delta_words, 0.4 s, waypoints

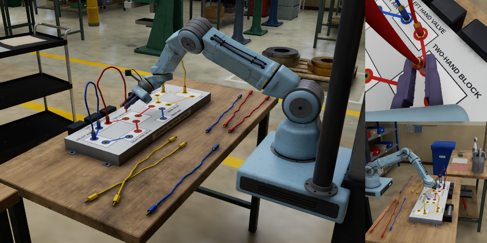R -222 579 1434, -73 53 -42, -50 0 86, 13. Base. Camera 685, 0 42 91, 100 -1 0

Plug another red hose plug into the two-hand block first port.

R left 6 down 9 near 4 tipaway 0 close 13 B500500500
